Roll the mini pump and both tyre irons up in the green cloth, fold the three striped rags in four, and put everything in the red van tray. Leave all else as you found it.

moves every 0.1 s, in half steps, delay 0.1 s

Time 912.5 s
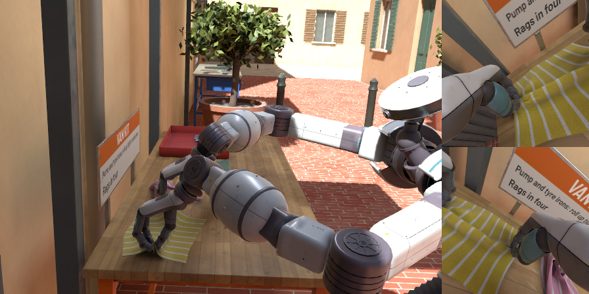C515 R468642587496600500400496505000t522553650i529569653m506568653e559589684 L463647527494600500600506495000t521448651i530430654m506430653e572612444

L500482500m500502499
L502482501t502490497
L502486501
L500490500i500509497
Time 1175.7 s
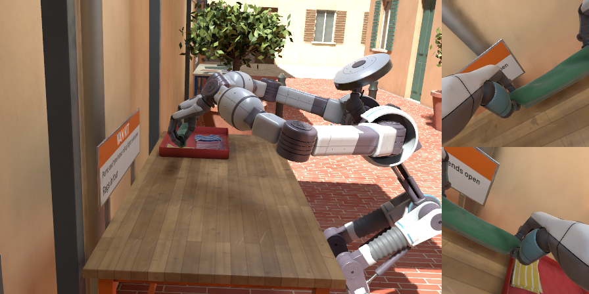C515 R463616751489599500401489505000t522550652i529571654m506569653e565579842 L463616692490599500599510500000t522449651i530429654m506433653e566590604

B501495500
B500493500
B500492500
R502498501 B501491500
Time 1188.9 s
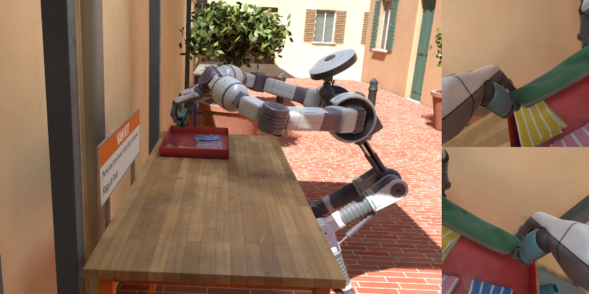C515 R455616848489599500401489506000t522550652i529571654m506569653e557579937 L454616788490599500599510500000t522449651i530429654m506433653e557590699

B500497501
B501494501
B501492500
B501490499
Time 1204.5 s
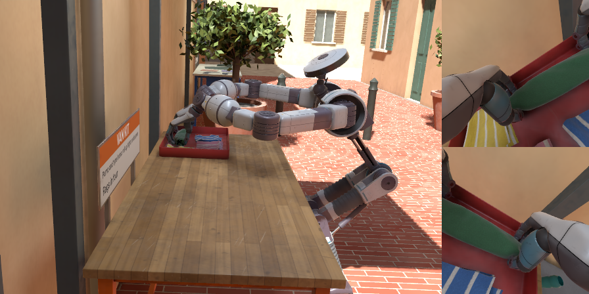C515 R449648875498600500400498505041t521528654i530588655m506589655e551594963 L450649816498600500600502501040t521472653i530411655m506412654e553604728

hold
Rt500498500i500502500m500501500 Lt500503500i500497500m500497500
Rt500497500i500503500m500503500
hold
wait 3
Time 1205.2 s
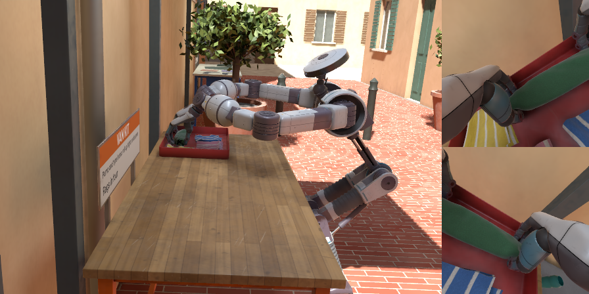C515 R449648875498600500400498505046t521525654i530591655m506592655e551594963 L450649816498600500600502501046t521475653i530409655m506409654e553604728

Rt501498500i500502500m500501500 Lt500503500i500498500m500498500
R502498501m500502500
L500498500m500498500
hold
hold
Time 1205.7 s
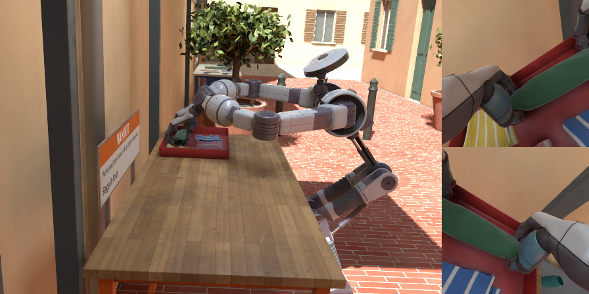C515 R449648875498600500400498505050t522523654i530593655m505594655e551594963 L450648816498600500600502501051t521478653i530407655m506406655e553604728

hold
Rt500498500i500502500m500502500 Lt500502500i500498500m500498500
Rt500497500
R500498500 L500498500t500503500i500497500m500497500
R500496500t500497500i500503500m500502500
Ri500502500 L500496500t501503500i499497500m500498500
R500498500t500496500i500504500m500503500 Lt501503500i499497500m500497500
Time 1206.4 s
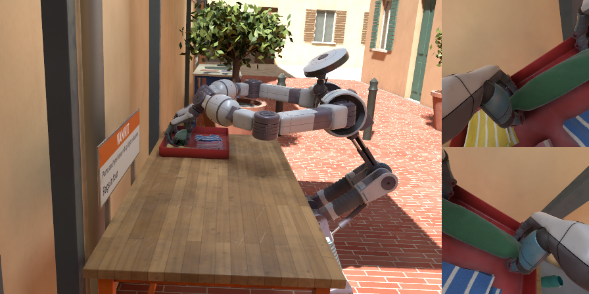C515 R449648875498600500400498505056t521520654i530596655m505596655e551594963 L450648816498600500600502501057t521480653i530404655m506403655e553604728

R500498500t500498500i499501500m500501500 L500496500
R500496500t500497500i499503500m500503500 Lt500502500i500498500m500498500
Lt500502500
Lm500499500
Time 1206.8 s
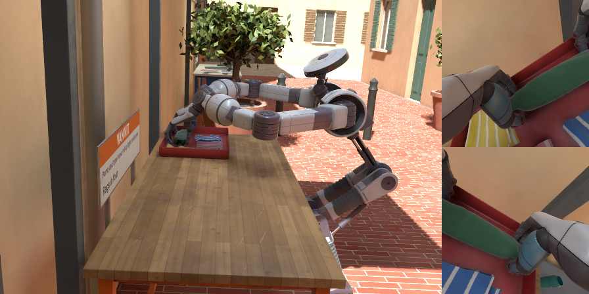C515 R449647875498600500400498505062t521517654i529599655m505599655e552593963 L450647816498600500600502501062t521483653i529401655m506400655e553604728

hold
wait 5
R500502500
hold
hold
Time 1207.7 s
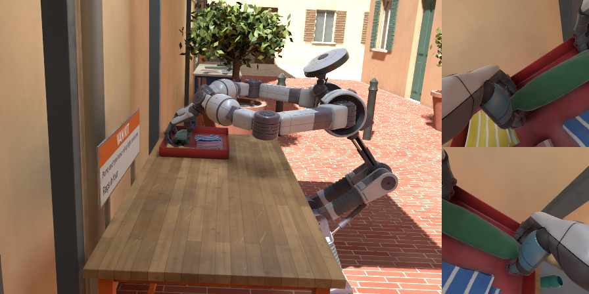C515 R449647875498600500400498505064t521516654i529600655m505600655e551594963 L450648816498600500600502501064t521484653i530400655m506400655e553604728

hold
R500498500 L500498500
R500498500500498500500t500499500 L500496500t500501500i500499500m500499500
R500494500 L500494500
R500492500i500501500m500501500 L500492500t500501500i500499500m500499500
R500488500 L500488500i500499500
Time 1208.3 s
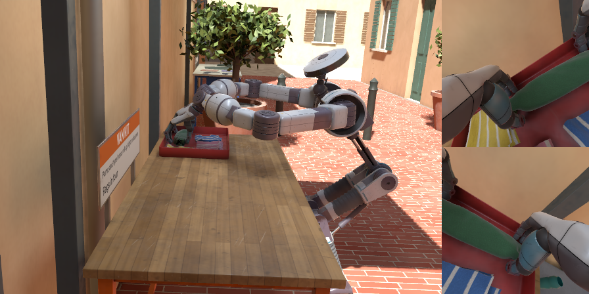C515 R449646875498600500400498504064t521515654i529600655m505600655e552593963 L450647816498600500600502501065t521485653i530400655m506399655e553603728

R500488500500498500500t500499500i500502500m500502500e502488501 L502486501t500501500i500499500m500499500
R502486501 L503486500i500499500
R502484501t500498500 L501486498t500501500i500499500m500499500
R501484498 L500484500
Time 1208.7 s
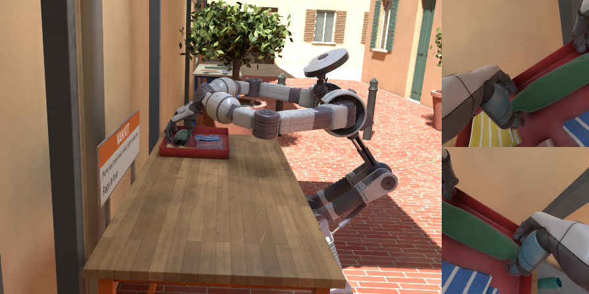C515 R450644875498600500400498503067t521515654i529602655m505602655e552591963 L450644816498600500600502501067t521486653i530399655m506398655e553602728

R501482498500498500500 L502482501
R503480500 L503480500e501484498
R504478501500498500500 L506478499t500501500i500499500m500499500
R507474501 L507474501499500502500
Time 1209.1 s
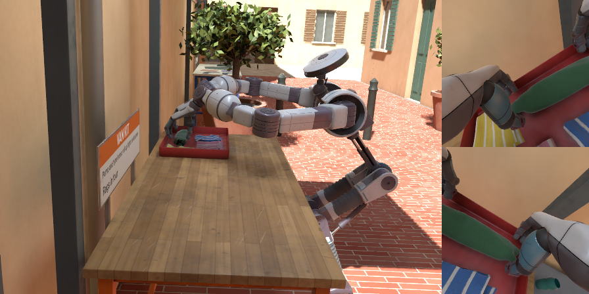C515 R450640875498600500400498502068t521513654i529602655m505602655e552589964 L450640816498600500600502501068t521486653i530398655m506398655e553599728

R507472501502498501500 L507472501
R507470501500496503500 L506470499
R507470501i500501500m501501500 L507470498t500501500
R506474499e505482504 L507474501
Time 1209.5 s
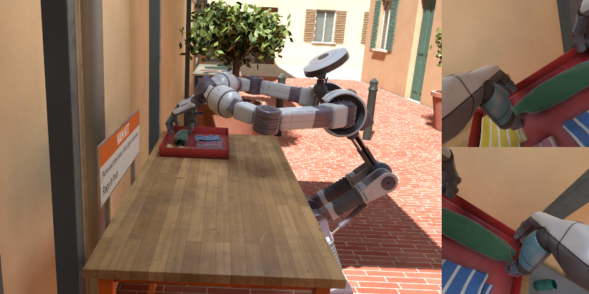C515 R452633875496600500400496500068t521513654i529602655m505602655e553587965 L452633816497600500600503501069t521487653i530397655m506397654e553597727

R506482499 L504480501502500501500
R503492500
hold
hold
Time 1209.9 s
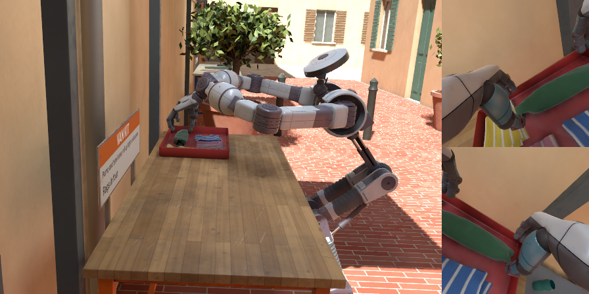C515 R453630875496600500400496500069t521513654i529603655m506603655e554585965 L453630816497600500600503501070t521487653i530397655m506397654e553596727

L500500500
R502498501500498500500t500499500 L501498498i500499500m500499500
R508486503 L507486495499500502500
R515472510500498503500t500498500i500502500m500502500 L516474490t500501500i500498500m500499500e511482486
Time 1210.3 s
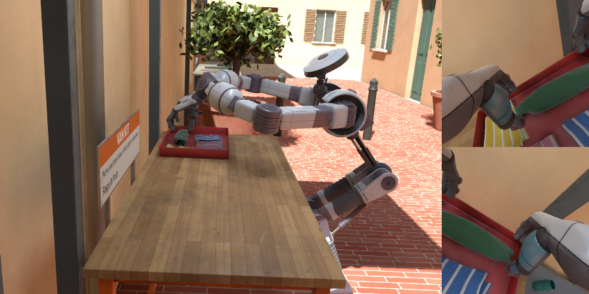C515 R453630875497600500400497499070t521513654i529603655m506603655e554585966 L453630816497600500600503501070t521487653i530397655m506397654e554596727

R528454517 L526458483500500503500m500499500e517474478
R537442521500496503500t500498500i500502500m500502500 L533448478500500503500t500502500m500499500
R540444527500496503500 L538448474500500503500i500499500m500498500
R541452529499496504500t500498500i500502500m500502500 L538452471500500503500
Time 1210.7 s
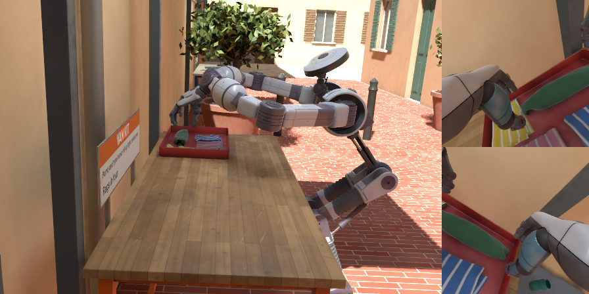C515 R459619879494600500400494497073t521511654i530605655m506605655e560581972 L459620811494600500600506501073t521488653i530395655m506396654e559591721

R542458531499496504500 L538456468500502503500t500502500i500498500m500498500
R545460533499496504500t500498500i500502500m500502500 L537460466500504503500
R548460536499494504500 L541462461499504504500t500502500i500498500m500498500
R550464537501494506500t500498500i500502500m500502500e550492547 L542462459499502504500m500499500e542484457
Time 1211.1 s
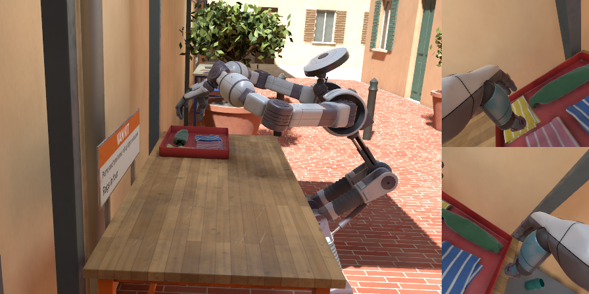C515 R468610886490599499401490494077t521509654i530607655m506607655e569580982 L467611804491600500600509499076t521490653i530394655m506394654e566589712

R550466540501496506500e549490544 L542466459500502503500t500502500i500498500m500498500
R553468542499496504500t500498500i500502500m500502500e553500546 L542468457500504503500m500499500
R554470545499494504500e558502549 L541468454499504504500t500502500i500498500m500498500
R555474546499494504500t500498500i500502500m500502500e563504549 L544472451499504504500i500499500
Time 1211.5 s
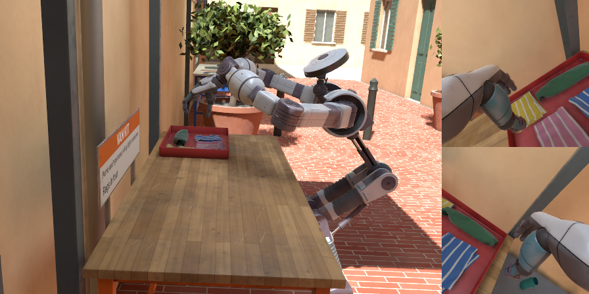C515 R480603895484599498402484490081t521508654i530609655m506609655e581579993 L476603795487599500599513497080t521492653i530392655m506392654e576587702

R557480547499496504500e564510548 L545478449500504503500t500502500i500498500m500498500
R557482547499496504500t500498500e565508544 L544478448502502504500i500499500
R547488540499496504500 L535486456500502503500t500502500i500499500
R533492529 L525490469
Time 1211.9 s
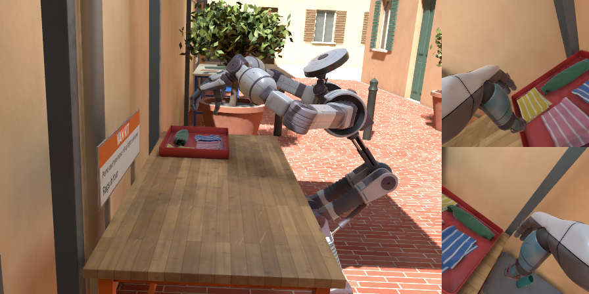C515 R492598905480598497403480487084t521506654i530610655m506610655e595581999 L486598784483599501598517494083t521494653i530390655m506390654e588587693

R515500517 L512498484
L501500496500500500500
hold
L498500499
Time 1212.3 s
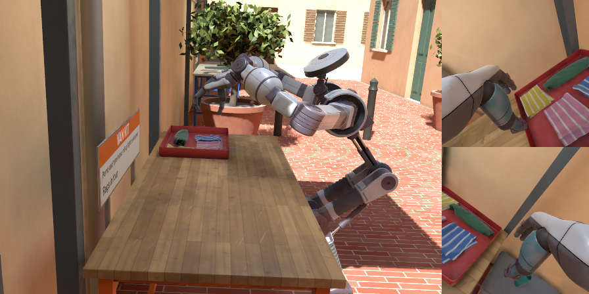C515 R495598908479598497403479486085t521505654i530610655m506610655e597582999 L488597781482598501598518494084t521495653i530390655m506390654e590588692

hold
hold
hold
L500500500
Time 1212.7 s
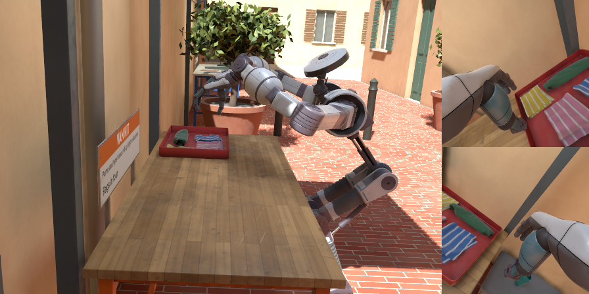C515 R495598908480598497403479486085t521505654i530610655m506610655e597582999 L488597781483598501598517494084t521495653i530390655m506390654e590588692

hold
hold
hold
hold
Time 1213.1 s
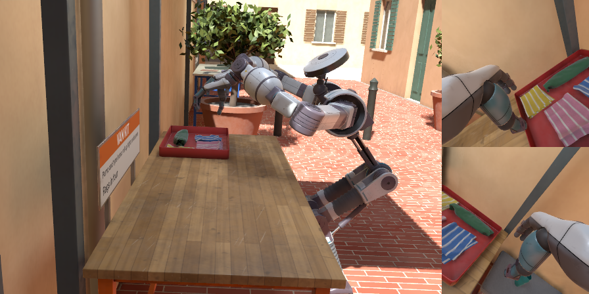C515 R495598908480598497403479486085t521505654i530610655m506610655e597582999 L488597781483598501598517494084t521495653i530390655m506390654e590587692

hold
hold
hold
hold
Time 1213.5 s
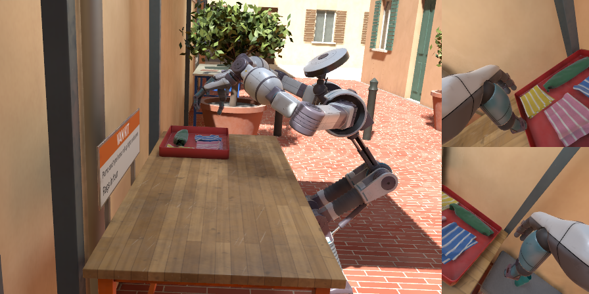C515 R495598908480598497403479486085t521505654i530610655m506610655e597582999 L488597781483598501598517494084t521495653i530390655m506390654e590587692

done
